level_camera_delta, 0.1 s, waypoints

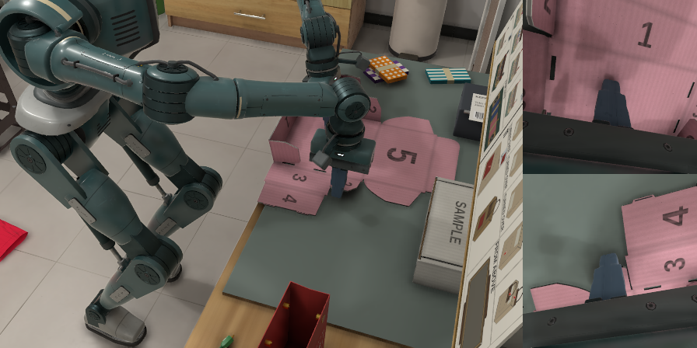R 149 814 865, -1 100 -1, -94 0 34, 0. L 153 825 1083, 17 95 -27, -33 -20 -92, 0. Base. Camera 851, 0 67 75, 100 0 0

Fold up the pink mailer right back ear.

R505490515503499500500 L500516500501500501500 B500500500
